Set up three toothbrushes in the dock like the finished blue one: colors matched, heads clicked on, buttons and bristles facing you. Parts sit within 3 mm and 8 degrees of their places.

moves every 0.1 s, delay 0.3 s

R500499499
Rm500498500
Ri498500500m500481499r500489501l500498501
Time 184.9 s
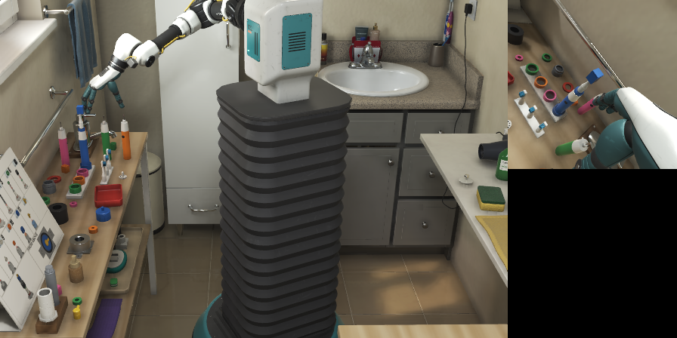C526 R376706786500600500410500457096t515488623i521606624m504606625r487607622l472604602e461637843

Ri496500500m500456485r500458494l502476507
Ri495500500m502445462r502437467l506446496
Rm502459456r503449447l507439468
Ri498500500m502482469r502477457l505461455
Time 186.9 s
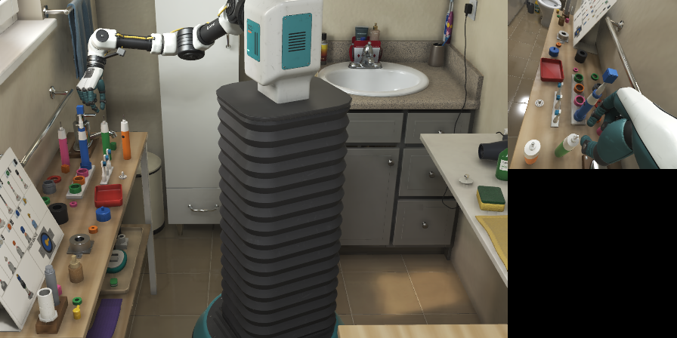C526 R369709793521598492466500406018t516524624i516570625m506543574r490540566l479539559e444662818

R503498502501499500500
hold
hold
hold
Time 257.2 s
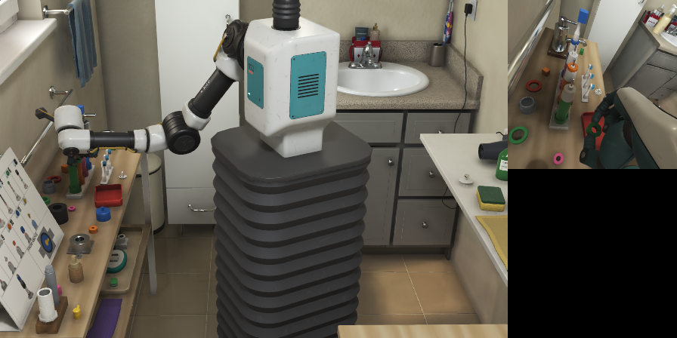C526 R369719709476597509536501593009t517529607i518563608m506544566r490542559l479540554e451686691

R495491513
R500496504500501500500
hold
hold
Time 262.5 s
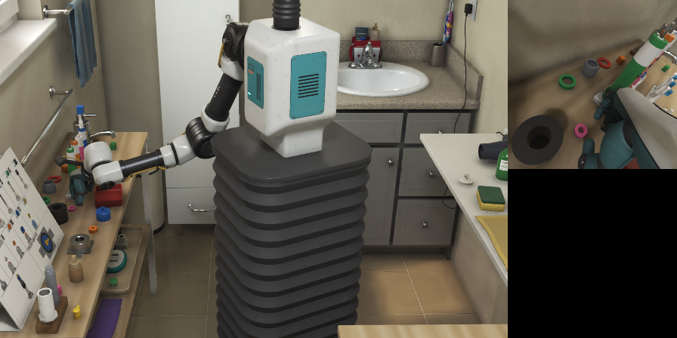C526 R366751703477597488456501590019t517523607i517571608m506543574r490540566l479539560e468694697

R494516497
R498509498
hold
hold
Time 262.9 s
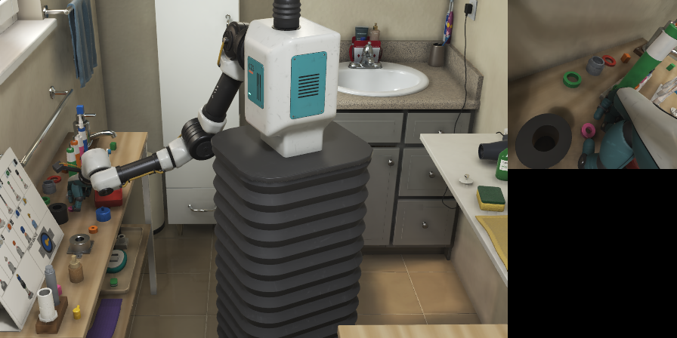C526 R363758703477597489456500590019t517523607i517571608m506543574r490540566l479539560e463693692

Ri500499500
R501499500t501504500i501495500
hold
Ri501495500
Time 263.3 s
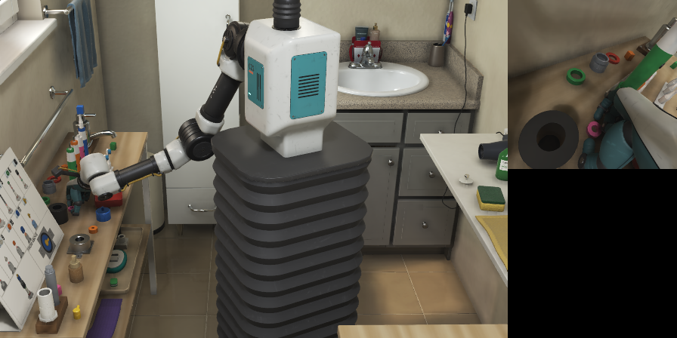C526 R362759702476597489456500590019t517524606i517571608m506543574r490540566l479539560e463693691

Rt500503500i500495500
Ri500495500
Rt500502500i501495500
Rt499499500i500499499
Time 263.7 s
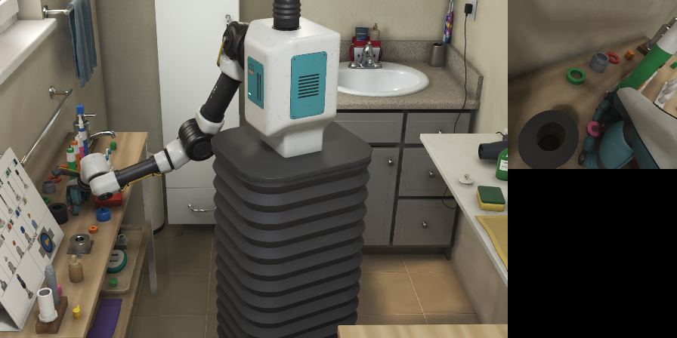C526 R362759702477597489456500590012t518527606i518565608m506543574r490540566l479539560e463693691

Rt500502499i501497498m500500499r500500499l500500499
Rt500505498i501496497m500500497r500500497l500500497
Ri501495498l501500497
R502497499t500506498i501493497m500500497r500500497
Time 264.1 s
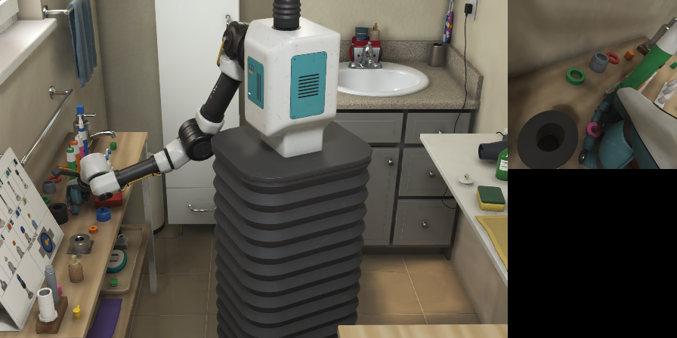C526 R362759703477597489456500590011t518527606i518563608m506543574r490540566l479539560e463693691

R508489499500502500500t500503499i501494498m500500497r500500497l501501498
R516479501500506500500t500501499i500496498m500500497l500500498
R525471508500511500500m500500497r500501497l500500498
R530467516500515500500t499502499i500495498m500500497l500501498
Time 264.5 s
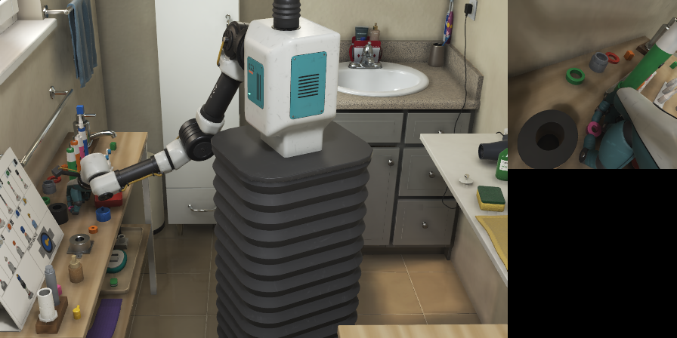C526 R364758702477597489457500590009t518529606i518563608m506544570r490540562l479540556e465694692

R521465527500517500500t500503499l500501498
R508464538500517500500i501494498m500501498r500501498l500501498
R500464543500516500500t500504498i501493497m500501498
R499465543500516499500t500503498i501494497m500501498r500501498l500501498
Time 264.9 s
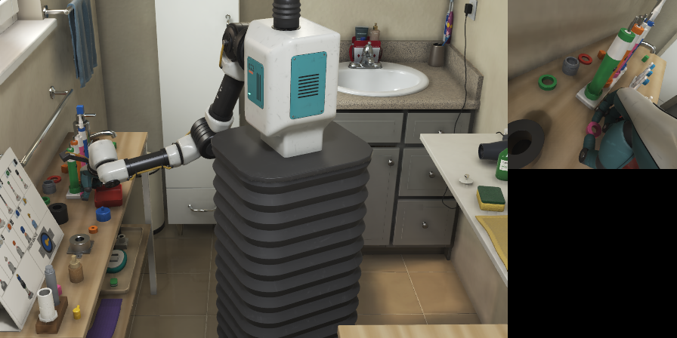C526 R374745709474596494476500597009t518529607i518563608m506544566r490541559l479541554e472694702

R500465542500516499500
R501463542501516500500t499502499i501495498r499501499
R501464542501516500500t499501499i501496498m500500501r499501500l500500501
R499464542500516500500r500500501l501499502
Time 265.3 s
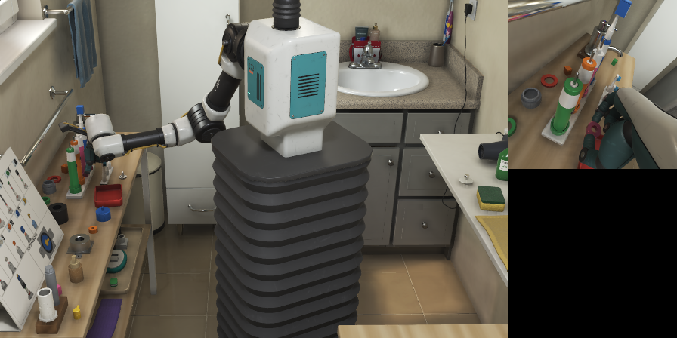C526 R374732726474597499497500600010t518529607i518563608m506545564r490542557l478541552e468689712

R492467538500517500500m500499502r500500502
R483472532500518500500
R475481520500516500500r500500501
R473491507501511499500m500500501
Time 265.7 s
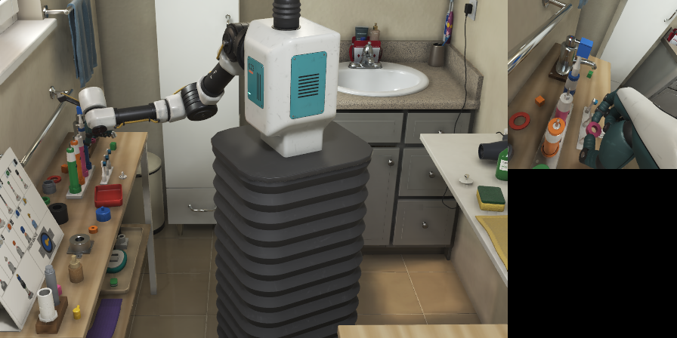C526 R372716747474596506524500597010t518529606i518563608m506545565r490542558l479541553e459675726

R482497499501505499500t500502499i501495498
R494498497t500503498i501494497m500501499r500500499l500500499
Ri501495498m500501498r500501498l500501499
Rt499501499i500496498m500500499r500500499
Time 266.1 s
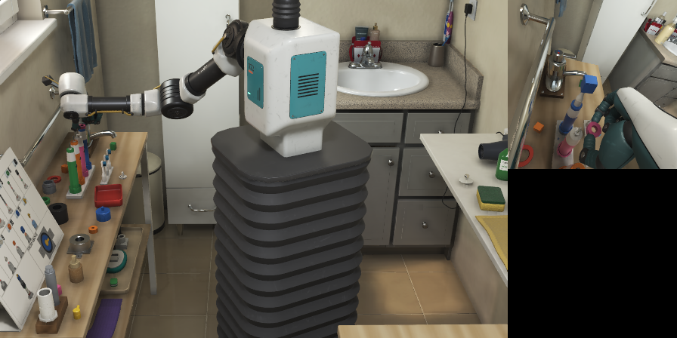C526 R362711752477597510541500591009t518529607i518563608m506544566r490542559l479541553e444671714

Rm500499501r500500501l500500501
hold
Rt500501499
R500498498
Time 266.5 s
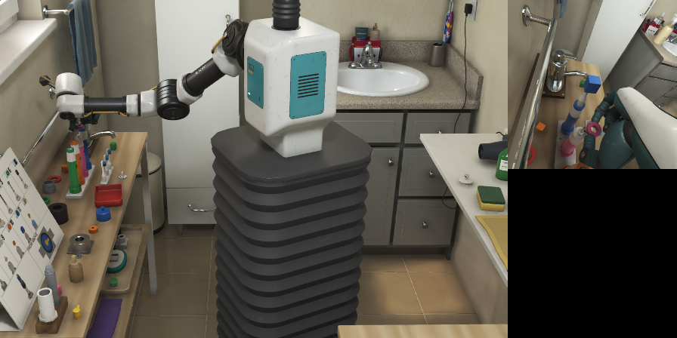C526 R362711753477597511541500591009t518529606i518563608m506545565r490542558l478541552e444671714

hold
hold
hold
R498500504
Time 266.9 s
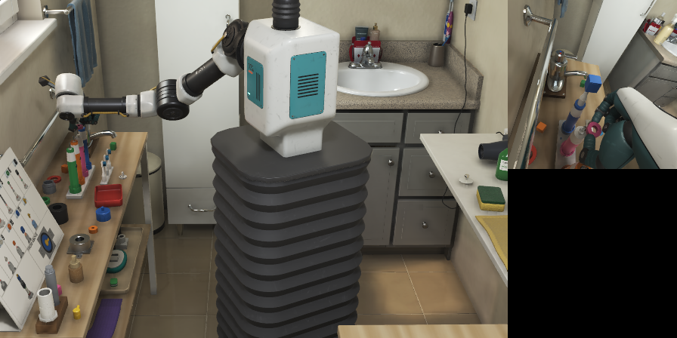C526 R362711752477597511541500591009t518529606i518563608m506544566r490542559l478541553e444672714

R494501507
R495501505
R499501501
R501501499
R502503499
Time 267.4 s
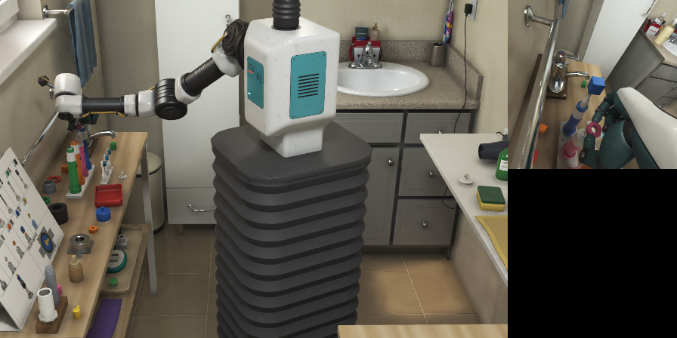C526 R360712754477597511541500591009t518529606i518563608m506544566r490542559l478541553e441670712

R502505499
R502507500
R501507500
R501508499
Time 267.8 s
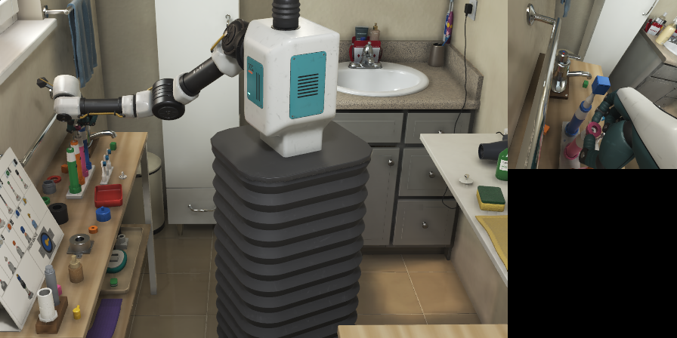C526 R360714754477597511541500591009t518529606i518563608m506544566r490542559l478541553e441670711

R501508499
R502508499
hold
hold
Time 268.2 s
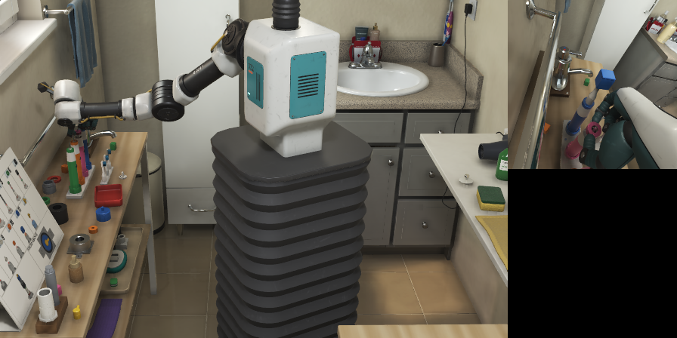C526 R360718754477597511541500591009t518529606i518563608m506544566r490542559l478541553e441671710

hold
hold
hold
R502498501
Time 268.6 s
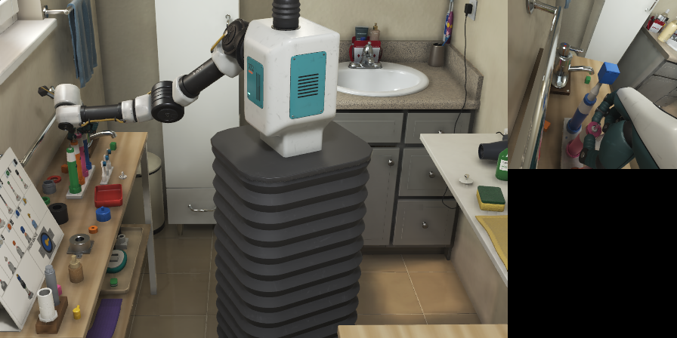C526 R360720754477597511541500591009t518529606i518563608m506544566r490542559l478541553e441671709

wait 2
R502498499
hold
Ri501497499
Rt500501500i500499500
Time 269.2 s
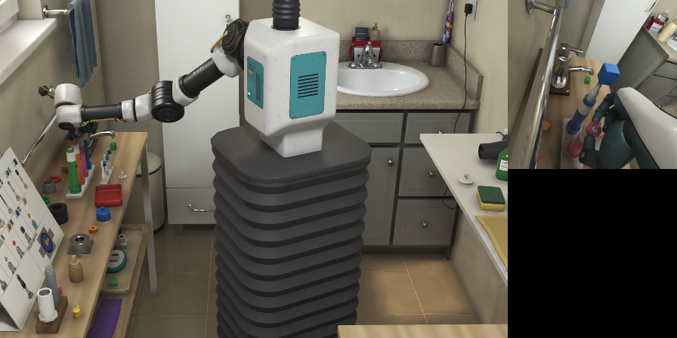C526 R360720755477597511541500591009t518529606i518563608m506544566r490542559l478541553e441671709

Rt500499500i500501500
Rt500496500i500503500
Rt499494501i499505500
Rt499495500
Rt499499500i499504500m500500502r500500502l500500502
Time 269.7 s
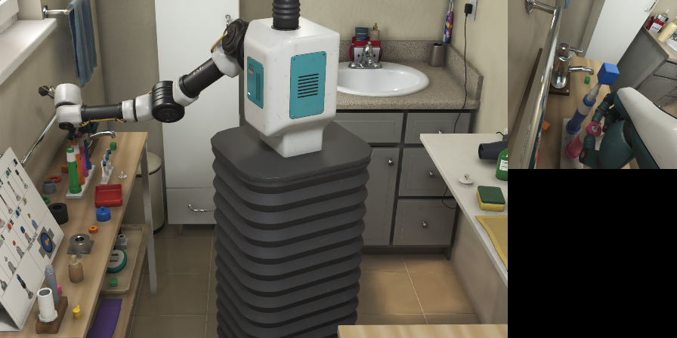C526 R360720755477597511541500591010t518529606i518564608m506544566r490542559l478541553e441671709

Rm500500505r500499504
R502496499m500500506r500499504l500500503
R504488498m500500505r500498503
R507480499500500499500m500500503r500499503
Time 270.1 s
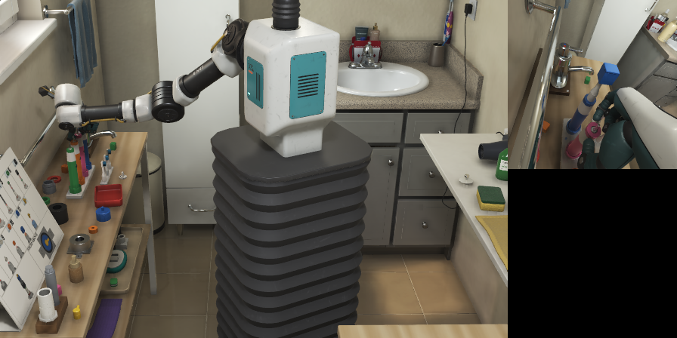C526 R360720755477597511541500591018t517523607i517569608m506544567r490542559l478541554e441671709

R514479505499497498500m500500502r500500502l500500501
R521485513499493496500r500500502
R523499518498489494500l501498503
R521511519497488493500
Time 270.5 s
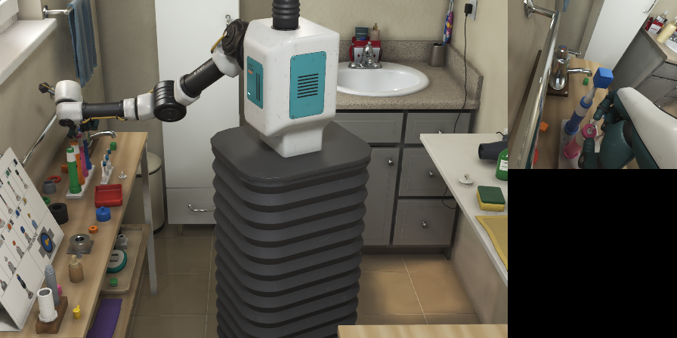C526 R361716754477597511541499591017t517524607i517570608m506544573r490540564l478541557e442671712

R514517513498490494500l500499501
R507517505499492495500
R502510500499495497500
R501502499l501500500
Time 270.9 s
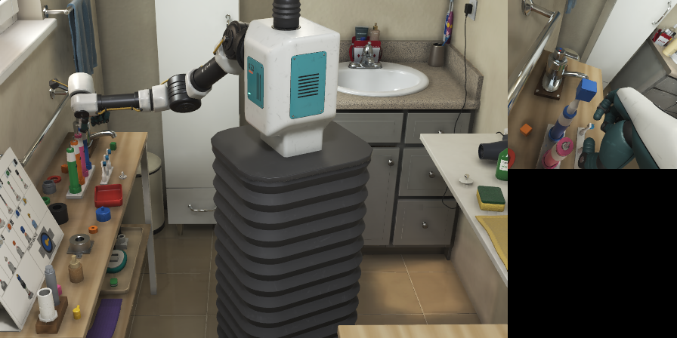C526 R371717762485599505526499597017t517524607i517570608m506544574r490540566l479539560e453670727

hold
hold
hold
Rt500498504i499503505
